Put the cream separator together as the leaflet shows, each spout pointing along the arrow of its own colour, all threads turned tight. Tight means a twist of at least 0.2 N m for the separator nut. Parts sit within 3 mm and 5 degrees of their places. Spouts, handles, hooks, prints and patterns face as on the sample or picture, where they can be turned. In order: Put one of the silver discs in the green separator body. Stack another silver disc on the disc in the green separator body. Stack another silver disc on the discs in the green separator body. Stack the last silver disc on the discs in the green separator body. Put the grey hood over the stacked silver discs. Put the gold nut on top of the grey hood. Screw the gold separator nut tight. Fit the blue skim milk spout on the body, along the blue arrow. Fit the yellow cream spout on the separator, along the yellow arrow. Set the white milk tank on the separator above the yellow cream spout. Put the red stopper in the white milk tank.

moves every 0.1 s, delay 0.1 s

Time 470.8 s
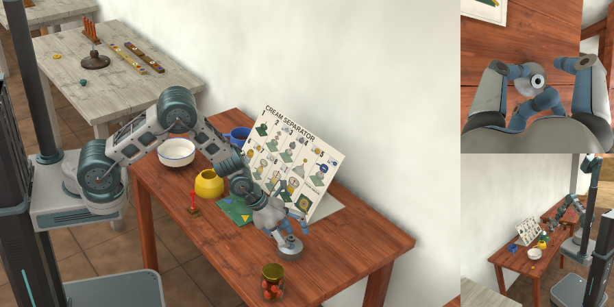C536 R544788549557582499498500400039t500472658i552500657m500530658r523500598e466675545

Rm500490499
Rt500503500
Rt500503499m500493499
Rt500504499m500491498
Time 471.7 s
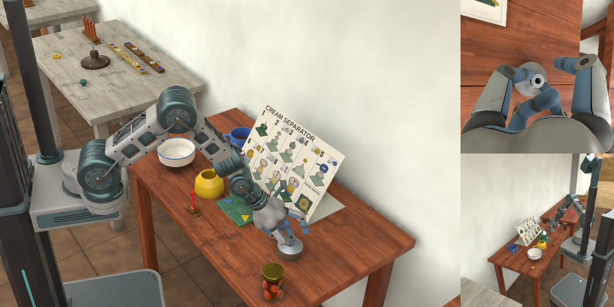C536 R544788549557582499498500400022t500479658i552500657m500519659r523500598e466675545

R500499500
R500495500
R499489501
R498478503
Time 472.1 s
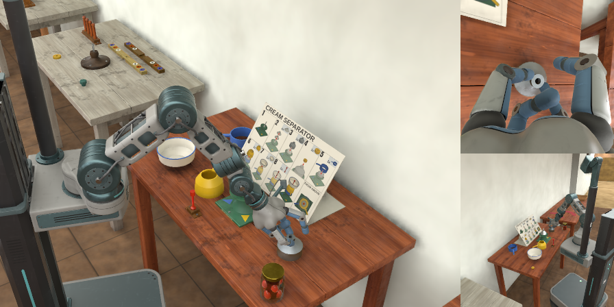C536 R544787549557582499498500400022t500479657i552500657m500519659r523500598e466674545

R496468507500499500500
R491461515500497500500
R486458522500494500500
R482458528500492500500
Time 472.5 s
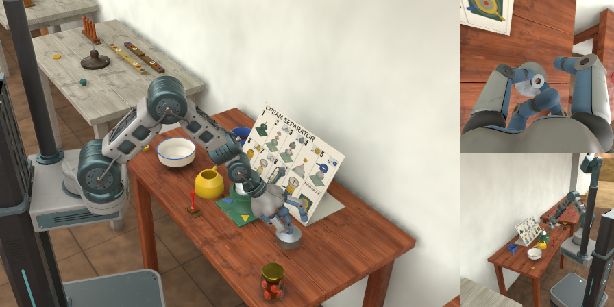C536 R542775552558582500500500400022t500479657i552500657m500519659r523500598e459666546

R480460532500491501500
R479463535500490501500
R478466537500489500500
R476469539500489500500
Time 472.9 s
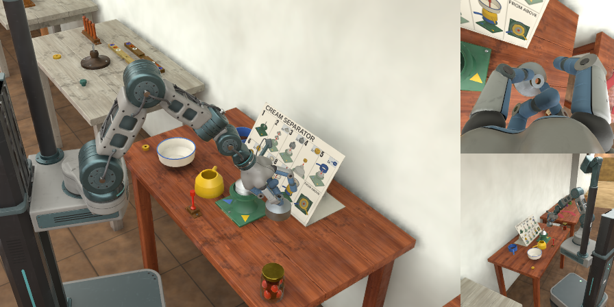C536 R534758565557582507513500401022t500479657i552500657m500519659r523500598e445656547

R475471541500490501500
R474475542500490501500
R474479543500490500500
R474486542500491500500
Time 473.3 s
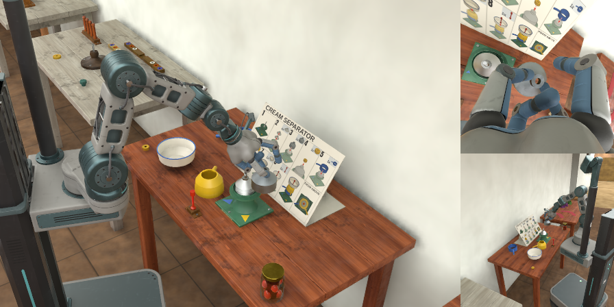C536 R523746582555582516528500404022t500479657i552500657m500519659r523500598e433651547

R476492540500492500500
R481503531500495501500
R486511522
R493514512500499500500
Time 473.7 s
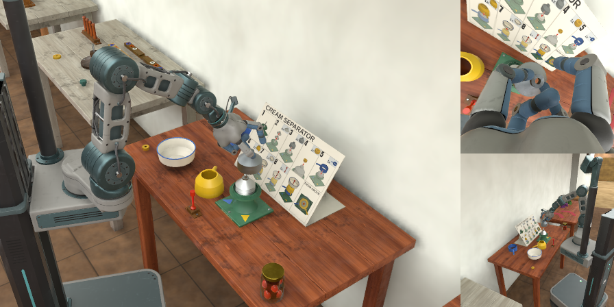C536 R512743598553582521538499407022t500479657i552500657m500519659r523500598e429649549

R497512505
R499506501
hold
R500500500
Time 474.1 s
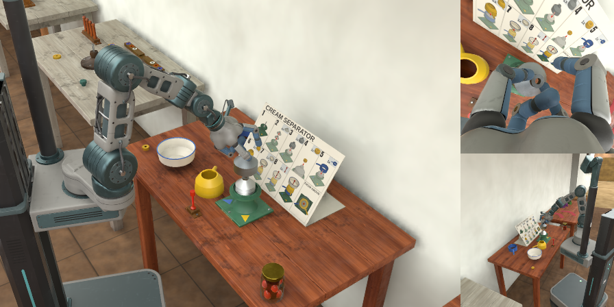C536 R510747601553582522539499408022t500479657i552500657m500519659r523500598e431650552

hold
R500501499
R500504499
R499509499
